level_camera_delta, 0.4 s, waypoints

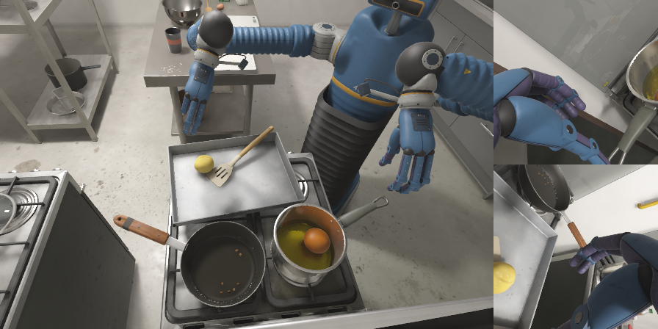R -123 521 578, -32 95 0, -9 -3 -100, 93, tips 15 -12 142, 24 95 142, 6 95 142, -9 31 71. L 351 475 362, 3 99 -16, 5 15 99, 66, tips 14 3 143, 23 -78 142, 6 -78 142, -10 -78 137. Camera 757, 4 78 62, 100 -5 0

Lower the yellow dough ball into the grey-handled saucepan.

R515576482503480510499t500500500i500500500m500500500r500500501 L499538482492470501488t500491501i500504500m500504500r500504500
